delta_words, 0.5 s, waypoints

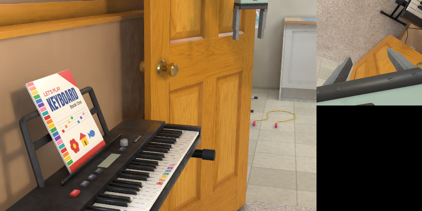R 323 149 1584, -2 100 8, -93 1 -36, 92. Base. Camera 1203, 0 25 97, 100 0 0

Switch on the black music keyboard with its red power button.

R left 51 down 66 near 99 tipaway 1 cw 7 tipleft 6 close 65
